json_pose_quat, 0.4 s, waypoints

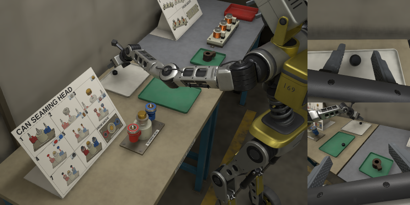R 373 -266 323, 50 80 -34, 86 -50 9, 110. L 754 319 67, 73 10 -68, 14 -99 0, 51. Base. Camera -478 1060 1004, 59 -48 -65, -64 -77 -1
{"right": {"position": [0.373, -0.266, 0.323], "rotation": [0.253, -0.696, -0.432, -0.514], "gripper": 0.110}, "left": {"position": [0.754, 0.319, 0.067], "rotation": [0.028, -0.914, -0.062, -0.401], "gripper": 0.051}, "base": [0.000, 0.000, 0.000]}

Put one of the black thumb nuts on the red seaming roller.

{"left": {"position": [0.753, 0.319, 0.025], "rotation": [0.028, -0.914, -0.061, -0.401], "gripper": 0.040}}
